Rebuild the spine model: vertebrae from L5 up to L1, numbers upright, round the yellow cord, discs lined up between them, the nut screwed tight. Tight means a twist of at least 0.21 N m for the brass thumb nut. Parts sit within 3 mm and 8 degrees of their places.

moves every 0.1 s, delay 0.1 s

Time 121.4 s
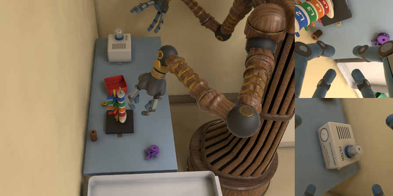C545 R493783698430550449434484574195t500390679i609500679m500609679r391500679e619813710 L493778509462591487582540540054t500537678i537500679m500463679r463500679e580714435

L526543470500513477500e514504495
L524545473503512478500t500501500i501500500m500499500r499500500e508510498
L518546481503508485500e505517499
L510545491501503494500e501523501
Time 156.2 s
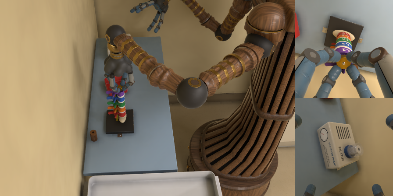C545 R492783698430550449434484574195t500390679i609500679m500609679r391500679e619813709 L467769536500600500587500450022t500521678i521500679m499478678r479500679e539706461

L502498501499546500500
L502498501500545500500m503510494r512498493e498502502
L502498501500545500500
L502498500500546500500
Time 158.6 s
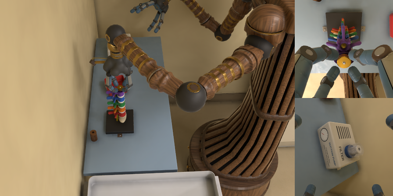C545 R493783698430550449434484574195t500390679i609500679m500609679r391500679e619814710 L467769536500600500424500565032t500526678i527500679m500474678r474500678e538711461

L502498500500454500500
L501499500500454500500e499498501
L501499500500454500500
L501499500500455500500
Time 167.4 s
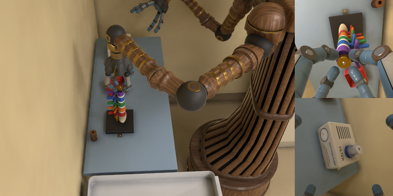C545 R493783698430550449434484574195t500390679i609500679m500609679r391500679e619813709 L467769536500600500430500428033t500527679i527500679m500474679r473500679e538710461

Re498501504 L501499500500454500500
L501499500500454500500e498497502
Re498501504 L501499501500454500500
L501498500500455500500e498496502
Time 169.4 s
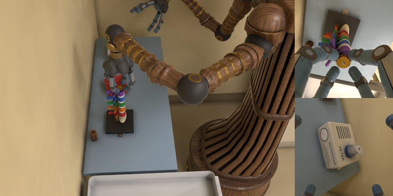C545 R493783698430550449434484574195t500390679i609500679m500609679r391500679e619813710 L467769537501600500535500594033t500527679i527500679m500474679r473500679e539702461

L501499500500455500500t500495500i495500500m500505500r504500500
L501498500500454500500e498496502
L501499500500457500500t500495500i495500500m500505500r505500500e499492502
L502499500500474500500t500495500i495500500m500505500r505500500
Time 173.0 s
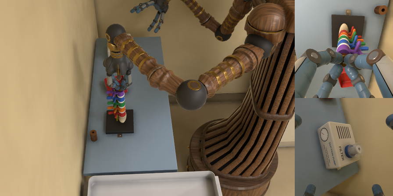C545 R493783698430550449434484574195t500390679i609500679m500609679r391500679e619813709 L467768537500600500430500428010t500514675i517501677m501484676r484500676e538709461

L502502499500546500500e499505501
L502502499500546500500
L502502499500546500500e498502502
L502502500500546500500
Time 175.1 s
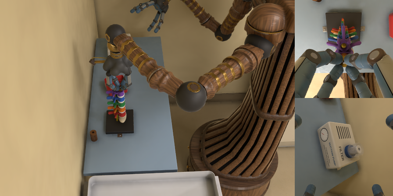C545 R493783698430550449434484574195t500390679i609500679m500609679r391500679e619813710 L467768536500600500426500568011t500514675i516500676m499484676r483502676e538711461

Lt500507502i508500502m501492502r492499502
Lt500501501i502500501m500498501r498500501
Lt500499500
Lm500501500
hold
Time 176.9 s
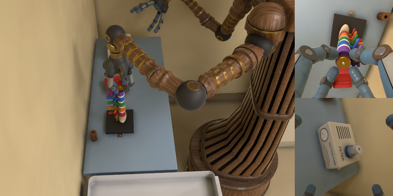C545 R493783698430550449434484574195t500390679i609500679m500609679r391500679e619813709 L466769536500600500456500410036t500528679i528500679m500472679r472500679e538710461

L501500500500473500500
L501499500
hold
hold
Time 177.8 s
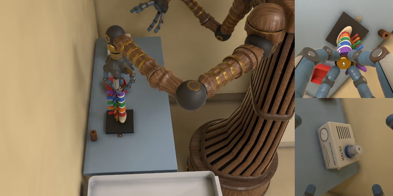C545 R493783698430550449434484574195t500390679i609500679m500609679r391500679e619813709 L467769536500600500488500401028t500523679i523500679m500475679r476500679e538709461

Lt500495498i494500497m500507497r505500498
Lt500488492i482500489m500519490r516500490
Lt500482488i473501482m500526485r525500483
Lt500484490i476501485m500523487r523500486
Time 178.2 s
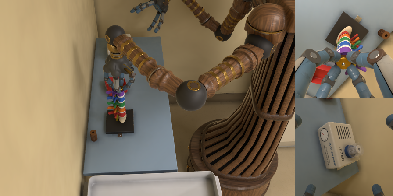C545 R493783698430550449434484574195t500390679i609500679m500609679r391500679e619813709 L467769536500600500488500401022t500520679i521499679m500478678r479500679e538709461

Lt500481489i472501482m500527484r527500483
Lt500480488i470501480m500528482r529501481
Lm500529482
hold
L501498501500501500500
L501498500500510500500e498499502
L501498500500520500500
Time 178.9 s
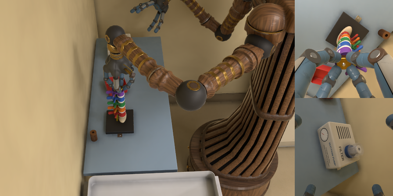C545 R493783698430550449434484574195t500390679i609500679m500609679r391500679e619813709 L467770536501600500485500401020t500519678i520499678m499479678r480501678e538709461

L501498500500523500500e498501502
L500498501500524500500i471505481m504528482r530497481
L500498501500525501500i472507481m507528482r530495481e498500502
L500498501501525501500
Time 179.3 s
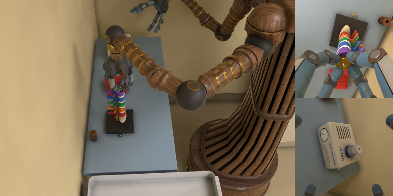C545 R493783698430550449434484574195t500390679i609500679m500609679r391500679e619813709 L467770536501600499452500412020t500520678i519495678m494479678r480505678e538710461

L501498501500525500500t500479487i471512480m510528482r528491481
L502498500500524500500i470515480m512528482r527489482e498501502
L502498500500524500500i471517480m513528482r527486482
L502498501500524500500
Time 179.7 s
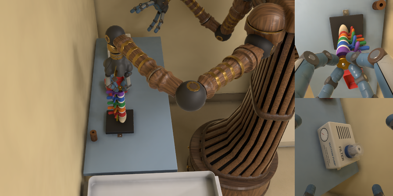C545 R492783698430550449434484574195t500390679i609500679m500609679r391500679e619813709 L466770536500600499424500435020t500519678i519494678m493480677r481508677e538710461

L502498501500518500500t499480488i471515480m515528482r527483482e499499501
L502498501500512501500
L502498501500509501500t499480488i471516480m516529482r527481482
L502498501500509500500
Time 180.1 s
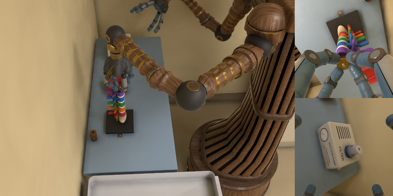C545 R493783698430550449434484574195t500390679i609500679m500609679r391500679e619813709 L466770536500600499411499455020t500519678i519496678m494480677r481508677e538710461

L501499500500498500500t499480487i471516479m516529481r527479481
hold
Lt499480488i470516480r528480481
Lt499480488i470513480m511529481r528488481
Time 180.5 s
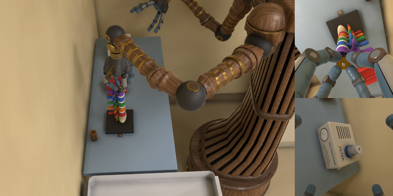C545 R493783698430550449434484574195t500390679i609500679m500609679r391500679e619813709 L466770536500600499411500454020t500519678i520501678m501479678r480497678e538710461

Lt499479488i470509480r528494482
L502499499500504500500t499480488m505528482
L502499499500510500500
L502499499500516500500i469507480m504528482r528496482
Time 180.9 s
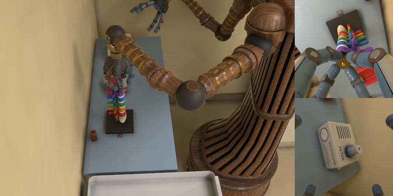C545 R493783698430550449434484574195t500390679i609500679m500609679r391500679e619813709 L466770537500600499411500455020t500520678i520503678m503479678r480496678e538710461

L501499499500518500500e499499501
L501499499500517500500
L501499499500511500500
hold
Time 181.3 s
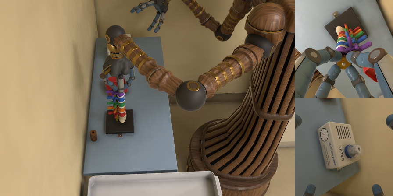C545 R493783698430550449434484574195t500390679i609500679m500609679r391500679e619813709 L466770536500600499403500478020t500520678i520502678m502479678r480498678e538710461

Li469507479r528496481
hold
Lt500485492i478503487m503521488r521498488
Lt500496498i493502497m501506497r506499497
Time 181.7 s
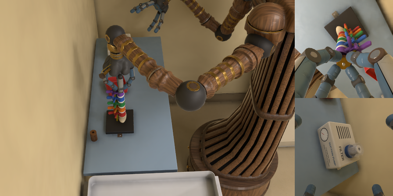C545 R493783698430550449434484574195t500390679i609500679m500609679r391500679e619813709 L466770536500600499402500479021t500520678i520501678m502479678r480498678e538710461

Lt500501500i501500500m500499500r499500500
Lt500501500m500499500r499500500
Lt500502499i502501499m501499499r499500499
Lt500502499i502501499m501498499r499500499
Lt500506500i507500500m500494500r495500500
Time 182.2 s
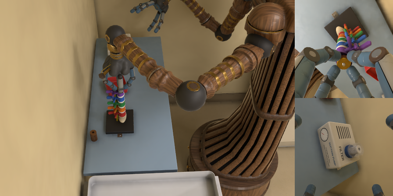C545 R493783698430550449434484574195t500390679i609500679m500609679r391500679e619813709 L466769536500600499402500480025t500522679i522501679m501477678r477498678e538710461

L502499500i506499501m499493501r494501501
Lm499496501
Lt500502500r498501500
hold
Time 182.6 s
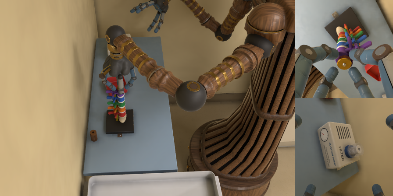C545 R493783698430550449434484574195t500390679i609500679m500609679r391500679e619813709 L467770536500600499402500480038t500528679i528501679m501471679r471499679e538710461

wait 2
L501487500i501499500
L504475500500499501500t500503500i503499500m499498500r497501500
L518470501500492505500e510485491
L532471501501485510500t500503500i503500500m500497500r497500500e522484481
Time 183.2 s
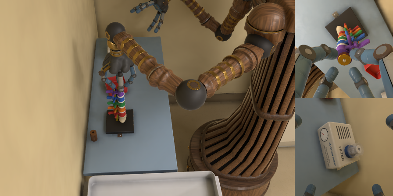C545 R492783698430550449434484574195t500390679i609500679m500609679r391500679e619813709 L466766536500600499402500480038t500529679i529500679m501471679r471499678e538708461

L541474501502479513500t500503500i503500500m500497500r497500500e530487475
L544478501504475515500i503500500m500497500r497500500
L543480501506473516500t500503500i504500500m500496500r496500500
L543482501507474516500t500503500
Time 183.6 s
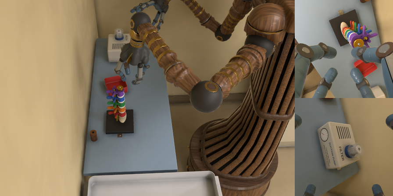C545 R493783698430550449434484574195t500390679i609500679m500609679r391500679e619813709 L482753537480598499415482451047t500534679i533500679m500467679r467500678e551702451

L543484502509475516500t500503500i504500500m500496500r496500500
L540487502510478514500t500503500i503500500e527499485
L529491501507485509500i503500500m500497500r497500500
L517495500504492505500
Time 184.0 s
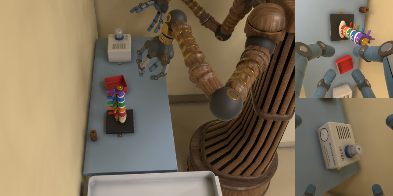C545 R493783698430550449434484574195t500390679i609500679m500609679r391500679e619813709 L500746537457590499446473421055t500537679i537500679m500463679r463500678e565701442

L507498501
hold
L501500500500500499500
hold
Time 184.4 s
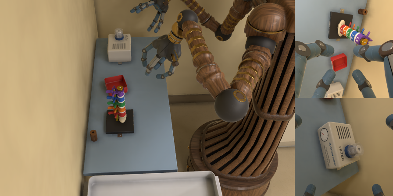C545 R492783698430550449434484574195t500390679i609500679m500609679r391500679e619813709 L504744537452588499453473416057t500538679i539500679m500461679r461500678e568701441

hold
hold
hold
hold
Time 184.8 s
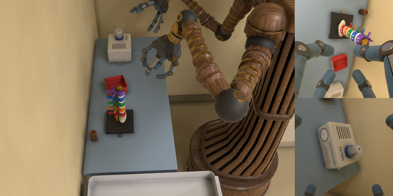C545 R493783698430550449434484574195t500390679i609500679m500609679r391500679e619813709 L504745537453588499453473416057t500538679i539500679m500461679r461500678e568701441

hold
hold
hold
hold
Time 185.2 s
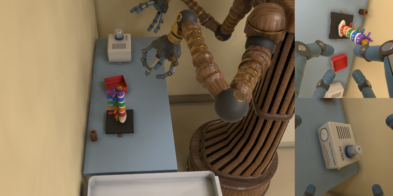C545 R493783698430550449434484574195t500390679i609500679m500609679r391500679e619813709 L504745537453588499453473416057t500538679i539500679m500461679r461500678e568701441

hold
hold
hold
hold
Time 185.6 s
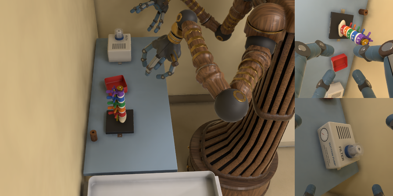C545 R493783698430550449434484574195t500390679i609500679m500609679r391500679e619813709 L504745537453588499453473416057t500538679i539500679m500461679r461500678e568701441

done
